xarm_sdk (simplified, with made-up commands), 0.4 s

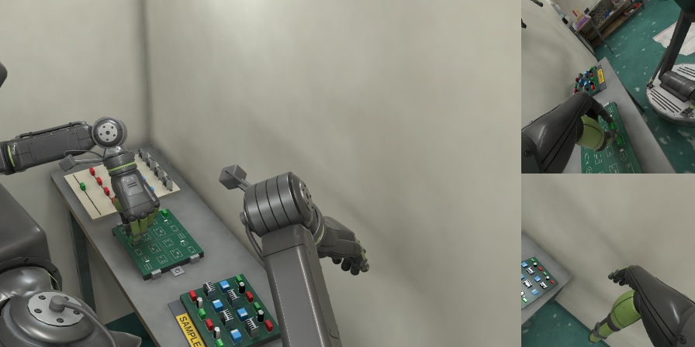R 411 -269 309, 0 0 -100, 100 0 0, 96, tips 15 -12 123, 21 106 124, 4 106 125, -13 107 122, -28 104 102. L 402 206 58, 0 0 -100, 11 99 0, 3, tips 15 -33 124, 17 -58 125, 6 -45 63, -10 -42 56, -22 -42 51. Base. Camera -88 -646 940, 57 57 -59, 73 -68 6
right.set_servo_cartesian([410.9, -269.0, 308.7, -179.9, 0.0, 90.0])
right.set_gripper_position(850)
right.move_thumb(15.0, -12.0, 123.1)
right.move_index(21.1, 105.6, 124.2)
right.move_middle(4.0, 106.3, 125.3)
right.move_ring(-12.5, 106.7, 121.6)
right.move_little(-28.1, 104.4, 102.2)
left.set_servo_cartesian([401.7, 206.3, 58.4, 179.8, 0.0, 173.7])
left.set_gripper_position(29)
left.move_thumb(15.0, -33.5, 123.8)
left.move_index(16.8, -58.1, 125.4)
left.move_middle(6.4, -45.5, 62.8)
left.move_ring(-10.0, -42.4, 56.0)
left.move_little(-21.7, -42.0, 50.6)
base.move(0.0, 0.0, 0.0)

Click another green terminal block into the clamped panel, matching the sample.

right.set_servo_cartesian([411.0, -269.7, 308.5, -179.9, -0.1, 90.0])
left.set_servo_cartesian([398.2, 147.4, 45.3, 179.9, -0.3, 173.4])
left.set_gripper_position(0)
left.move_thumb(16.7, -49.0, 118.4)
left.move_index(18.9, -42.9, 119.8)
left.move_middle(6.4, -45.5, 62.6)
left.move_ring(-10.1, -42.6, 55.7)
left.move_little(-21.3, -42.0, 50.5)
base.move(-0.1, 0.0, 0.0)
